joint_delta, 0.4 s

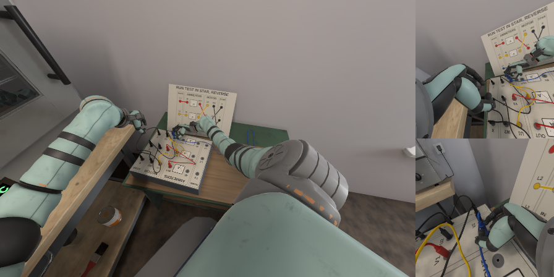R joints 30 28 12 47 106 -69 8, 571 -329 100, 10 87 -48, 98 -17 -10, 5, tips 14 27 90, 15 52 91, 5 37 60. L joints 75 1 -46 61 70 -75 57, 529 -192 288, -16 -26 -95, -85 53 0, 11, tips 14 -22 90, 14 -57 92, 6 -36 62. Torso joints 297. Base. Head -46 46. Camera 87 -61 698, 42 -50 -75, -72 -69 5

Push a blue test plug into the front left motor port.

R483508491555493499546503t500498501i499502500m499501501 L500500500500500500500499t500500500i500500500m500500500 B500500500 E500500
